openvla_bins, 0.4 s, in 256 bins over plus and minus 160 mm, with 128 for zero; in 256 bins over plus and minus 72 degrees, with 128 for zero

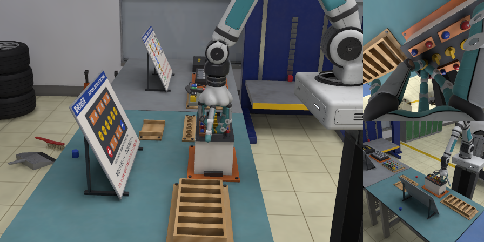R 105 27 1460, -1 94 34, 100 -2 8, 7, tips 0 -7 146, 113 -37 129, 5 10 145, -8 14 146, -113 -37 129. Base. Camera 684, 1 -94 -34

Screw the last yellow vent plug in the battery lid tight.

128 124 127 128 126 127 26 128 121 130 128 128 128 132 133 129 125 132 129 128 128 128 128 128 128
